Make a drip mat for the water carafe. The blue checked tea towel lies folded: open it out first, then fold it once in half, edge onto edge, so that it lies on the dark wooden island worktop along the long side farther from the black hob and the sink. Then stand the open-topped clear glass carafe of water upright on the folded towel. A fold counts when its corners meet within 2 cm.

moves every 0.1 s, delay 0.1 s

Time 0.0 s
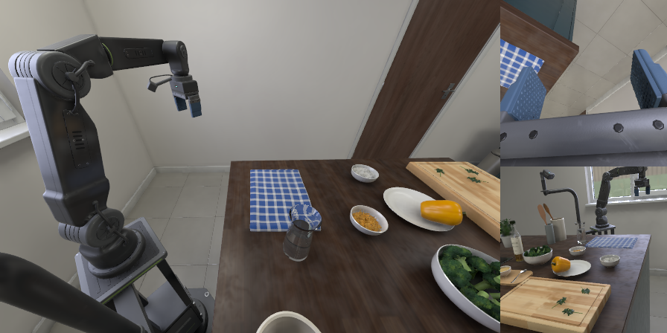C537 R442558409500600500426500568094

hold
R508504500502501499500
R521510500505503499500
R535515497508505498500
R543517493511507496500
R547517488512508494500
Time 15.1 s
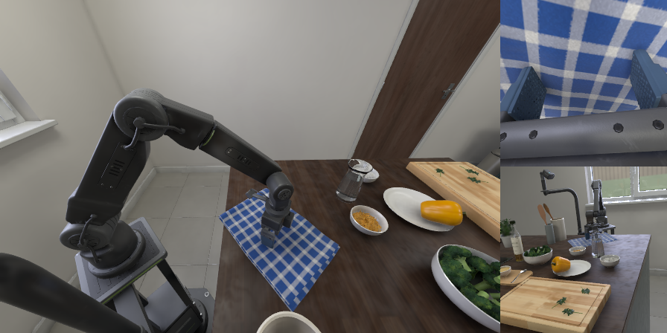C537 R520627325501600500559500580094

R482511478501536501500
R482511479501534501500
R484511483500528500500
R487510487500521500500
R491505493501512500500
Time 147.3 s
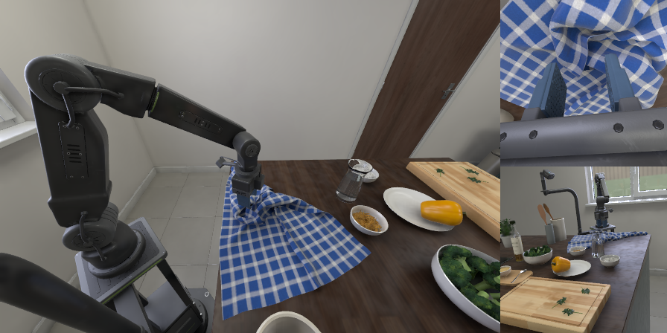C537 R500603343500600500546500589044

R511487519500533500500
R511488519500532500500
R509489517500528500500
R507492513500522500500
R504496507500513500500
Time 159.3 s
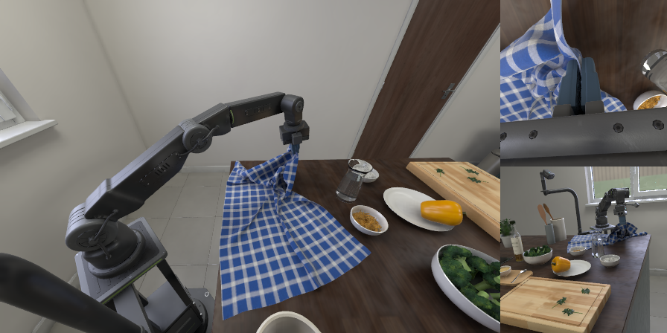C537 R545591394521597513597478508002

hold
hold
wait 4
R504501508503501497500
R509503517506501493500
R513506525509502490500
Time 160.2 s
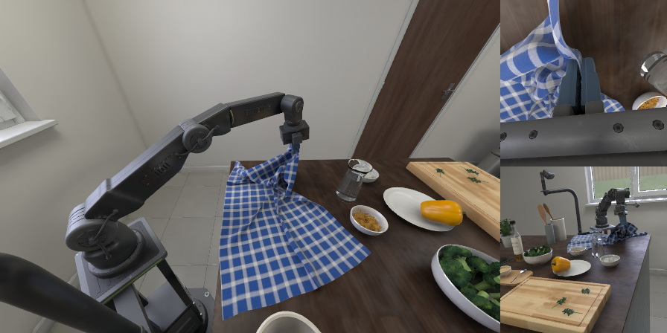C537 R547592398525595516596473506002

R516508529510502488500
R517510530511502487500
R518510530511502487500
R518512529511502487500
R518513527511500486500
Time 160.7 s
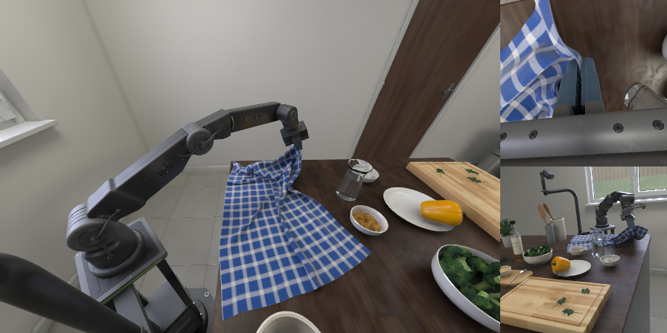C537 R556598414548581534587451494002

R517514524510499487500
R515512520509500489500
R512511515507500491500
R509507511505500493500
R505504506
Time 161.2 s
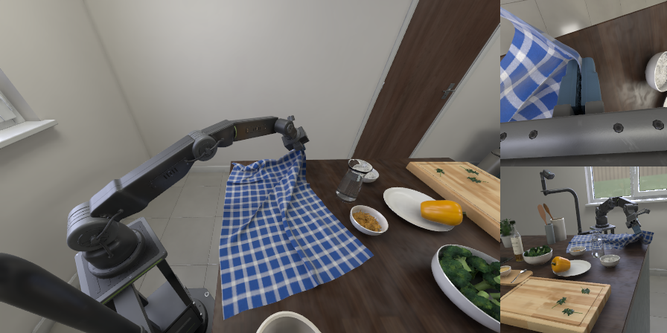C537 R563603423560567544578438488002

R502501502501500499500
hold
hold
hold
hold
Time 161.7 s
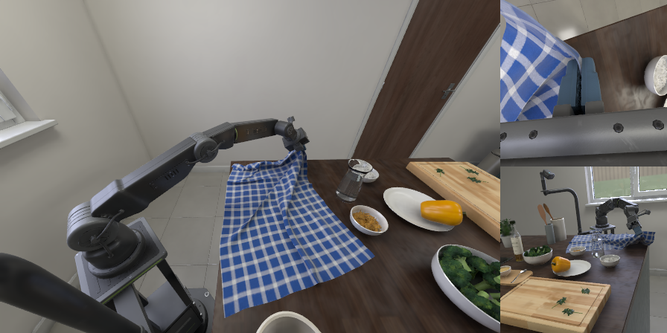C537 R563604423560567544578438488002

hold
hold
hold
hold
R507501496504501499500
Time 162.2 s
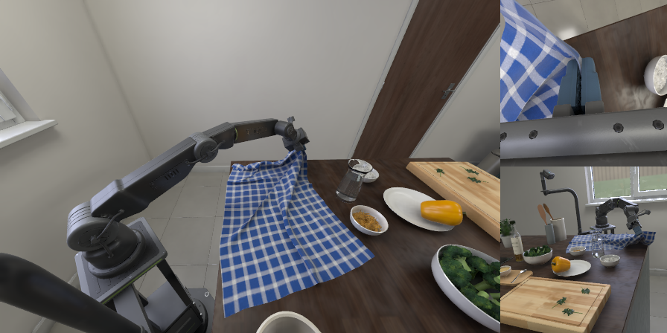C537 R563603423560567544578438488002

R515503492508503498500
R521507488511504497500
R523509487512505496500
R523513484511506497500
R521514484510506497500
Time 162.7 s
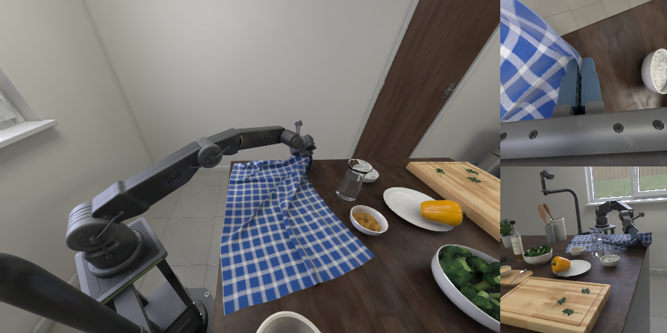C537 R573607417566555550573439471002

R518515484508506497500
R514514486506505497500
R511512488504504498500
R508508492503503499500
R504504496502502499500
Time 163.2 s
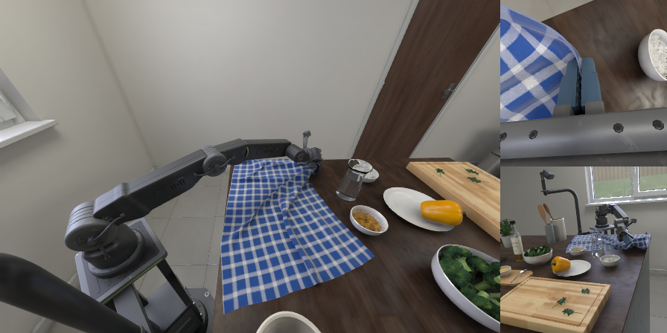C537 R580614410573547550568440458002

hold
hold
hold
hold
hold
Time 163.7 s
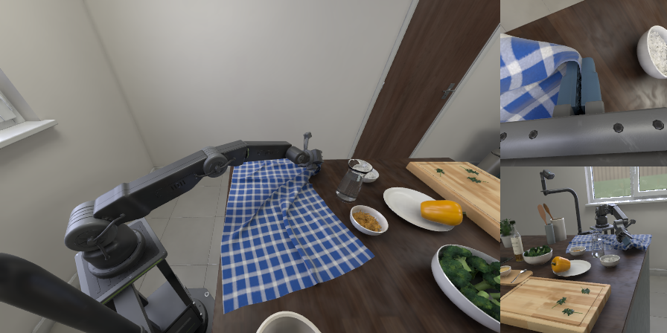C537 R580614410573547549567439457002

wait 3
R500500500500500501528
hold
R500501500500500500500
hold
R500500500
hold
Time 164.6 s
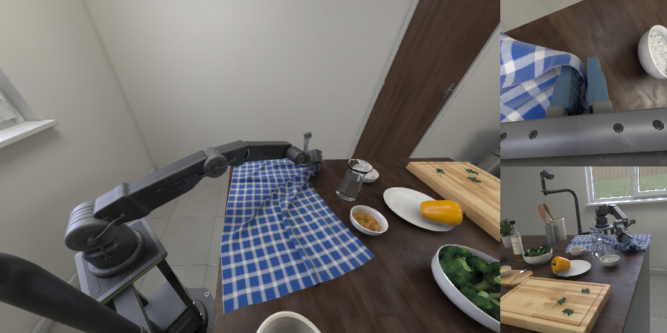C537 R580614410573547550568440457021

hold
hold
R500499500
R500494500
R500487500
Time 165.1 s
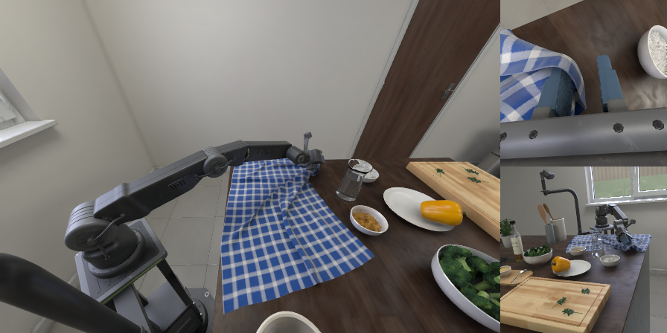C537 R580614410573547549568440457030

R500478500
R499473499500500500530
R491474494497500504500
R480481487494500508500
R471483478492500512500
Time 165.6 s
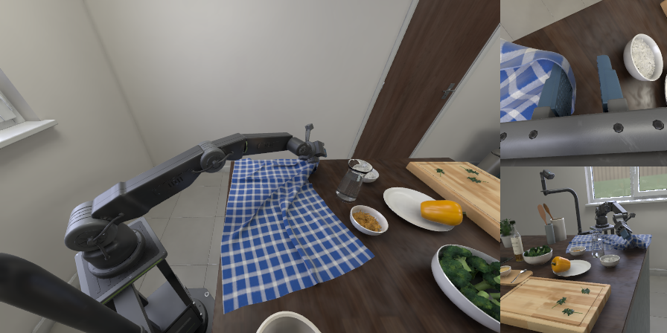C537 R578603408571551548570441459030

R467485472491500515500
R470488468491504518500
R474493467491509522500
R478497466491513524500
R480499464492514525500
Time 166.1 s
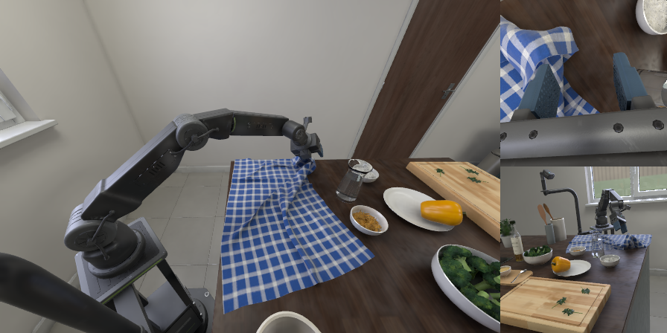C537 R563596393554577533582459461060

R483501460492514525500
R486502456492514525500
R492505453495514521500
R499508450498515515500
R508511451502513506500
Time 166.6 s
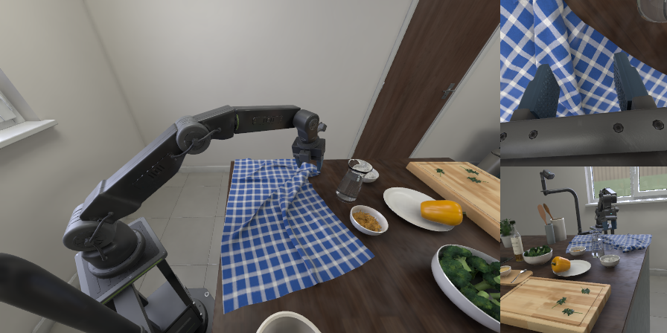C537 R556597371524596513581487443060

R515512453505512500500
R519512454507511497500
R521513455507510496500
R522513455507509496500
R522513455506510496500
